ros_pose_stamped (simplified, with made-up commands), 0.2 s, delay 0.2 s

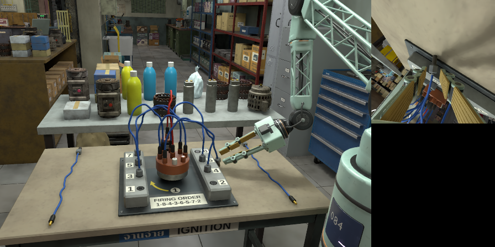R 285 -553 70, 85 -15 -51, -9 90 -42, 40. Base. Camera 675 586 655, -17 -92 -35, -99 17 3
pose: {position: {x: 0.2846, y: -0.5527, z: 0.0703}, orientation: {x: -0.143, y: 0.857, z: -0.165, w: 0.466}}
gripper: {position: 0.0400}
base: {forward: 0.0000, left: 0.0000, turn_left: 0.000}

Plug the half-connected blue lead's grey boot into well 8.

pose: {position: {x: 0.3054, y: -0.5551, z: 0.0583}, orientation: {x: -0.132, y: 0.855, z: -0.170, w: 0.471}}
base: {forward: 0.0001, left: -0.0001, turn_left: 0.000}
